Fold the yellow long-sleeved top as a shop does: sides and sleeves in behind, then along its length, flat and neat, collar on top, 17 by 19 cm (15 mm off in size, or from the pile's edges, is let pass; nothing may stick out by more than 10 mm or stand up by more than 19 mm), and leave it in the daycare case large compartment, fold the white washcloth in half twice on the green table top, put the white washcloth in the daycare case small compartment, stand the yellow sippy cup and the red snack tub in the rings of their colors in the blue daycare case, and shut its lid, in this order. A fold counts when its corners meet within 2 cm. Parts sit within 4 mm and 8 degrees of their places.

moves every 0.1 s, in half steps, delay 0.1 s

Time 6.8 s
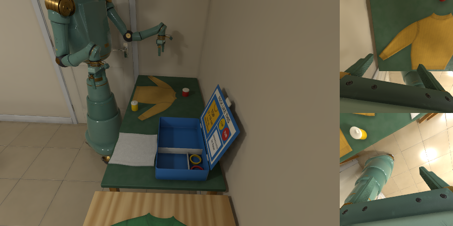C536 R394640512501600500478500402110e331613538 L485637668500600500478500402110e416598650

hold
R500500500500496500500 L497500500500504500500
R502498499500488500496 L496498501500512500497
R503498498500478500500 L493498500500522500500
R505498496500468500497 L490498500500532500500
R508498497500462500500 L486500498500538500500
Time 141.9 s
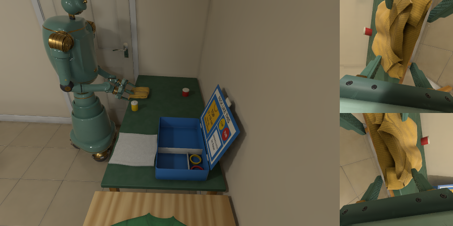C536 R427709591589544510544410497072e317667551 L427710619589544489456590498072e320667664

R503518500 L502516499
R499514498 L500514500
R499510498 L500510500
hold
hold
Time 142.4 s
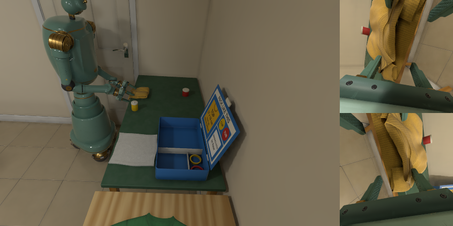C536 R428713592590543510544410497073e317667552 L428714619589543489456590498072e321667663

L500502500
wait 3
L498502501
R497502500 L497502500
R493502500 L494502499
R490502500 L492502499
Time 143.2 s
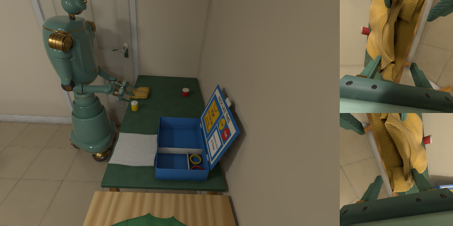C536 R427713591590543510544410497073e317667552 L427714619589543489456590498072e321667663

R488502501 L488502501
R487502500 L487502500
R486502501 L487500500
R486502501 L487500500
R487500500 L487502500
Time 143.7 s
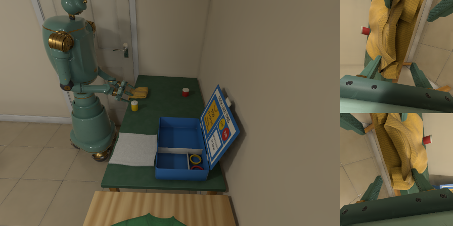C536 R424713592590543510544410497073e314667553 L424714619589543489456590498072e318667663

R490500500 L490502500
R493502500
hold
hold
L497500500
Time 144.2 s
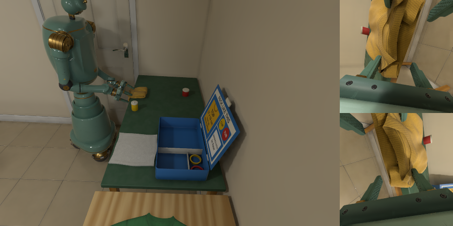C536 R423713592590543510544410497073e313666553 L423714619590543489456590498072e317667664

hold
hold
L500502500
hold
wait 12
R500498500501500502509 L500496500498500501510
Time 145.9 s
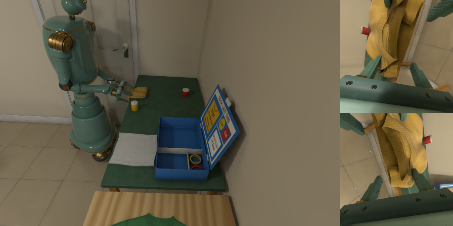C536 R423713592590543510544410497073e313666553 L423714619590543489456590498072e317667664

R503494500501500502519 L503490500500500500520
R506492498499500498500 L507490502
R509494495499500496500 L510492503500500497500
R515496496 L515494503499500496500
R522494499502500496500 L521494501499500496500
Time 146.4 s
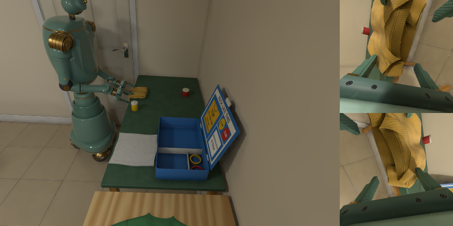C536 R424712591590542510543410497092e314667552 L424713620590542489457590498092e318667664

R526494501501500494500 L526494501499500496500
R526494501499500496503 L524494499499500496500
R523494500499500496500 L524494499499500496500
R522496499 L523494500499500496500e524500502
R522496499500500497500 L523496500e524500505
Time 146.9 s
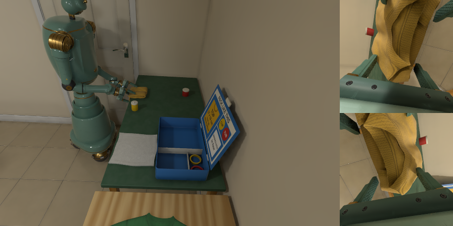C536 R431710591592539510539408497095e318667554 L431711620592539489461592497092e323667663

R522494499 L521496501500500497500e521502501
R513494500 L513496500e512502499
R503494500500500500496 L503494500e503500500
L497494500e498500501
R497496500500500500497 L496496501500500500495
